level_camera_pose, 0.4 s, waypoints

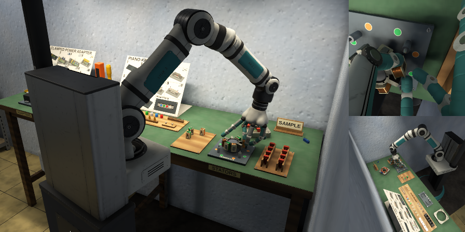R 306 585 1083, -20 98 -1, 25 4 -97, 23, tips 0 -21 146, 99 -32 140, 9 15 146, -12 17 147, -99 -32 140. Base. Camera 644, 0 40 92, 100 0 0
R577646521480598499525504403023t500500500i500500500m500500500r500500500l500500500 B500500500

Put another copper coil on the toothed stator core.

R579646517480598499525504403026t500500501i512496490m503502501r499500500l493498494
